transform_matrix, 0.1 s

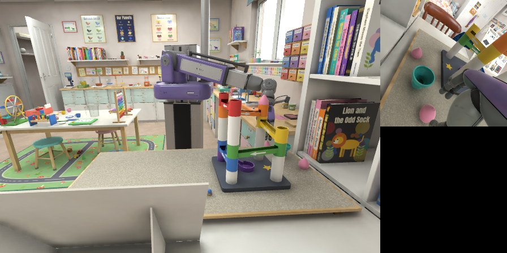R 362 506 101, 0 0 -100, 98 -17 0, 50, tips 15 15 122, 24 80 123, 6 80 123, -8 32 78, -18 32 70. Base. Camera 1247 318 415, -94 -18 -30, -18 98 -2
matrix: 0.174 0.985 0.003 0.362 0.985 -0.174 0.000 0.506 0.001 0.002 -1.000 0.101; gripper: 0.050; thumb: 0.015 0.015 0.122; index: 0.024 0.080 0.123; middle: 0.006 0.080 0.123; ring: -0.008 0.032 0.078; little: -0.018 0.032 0.070
base: 0.000 0.000 0.000

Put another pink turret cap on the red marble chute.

matrix: 0.174 0.985 0.002 0.362 0.985 -0.174 0.001 0.506 0.001 0.002 -1.000 0.094; middle: 0.006 0.079 0.123
